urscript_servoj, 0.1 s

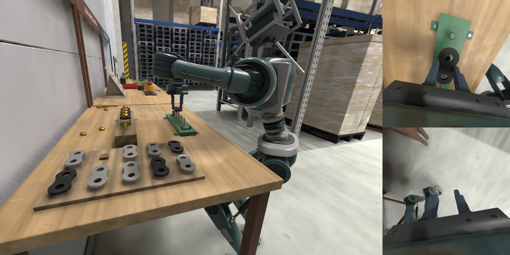R joints 132 97 -105 117 -81 115 35, 298 -450 165, 1 0 -100, -20 -98 0, 38. L joints 100 32 -96 103 -81 88 27, 440 101 88, 0 0 -100, -68 -73 0, 34. Torso joints 330. Base. Camera -65 911 307, 43 -84 -33, -88 -46 4
servoj([2.2974, 1.6870, -1.8268, 2.0470, -1.4188, 2.0099, 0.6060]) # right
rq_move(167) # right
servoj([1.7527, 0.5603, -1.6671, 1.7934, -1.4196, 1.5343, 0.4743]) # left
rq_move(176) # left
set_torso([0.330])
set_base([0.000, 0.000, 0.0000])

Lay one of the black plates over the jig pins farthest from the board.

servoj([2.2978, 1.6865, -1.8263, 2.0476, -1.4183, 2.0108, 0.6070]) # right
servoj([1.7484, 0.5741, -1.6702, 1.8103, -1.4262, 1.5293, 0.4771]) # left
rq_move(255) # left
set_base([0.000, 0.000, 0.0001])
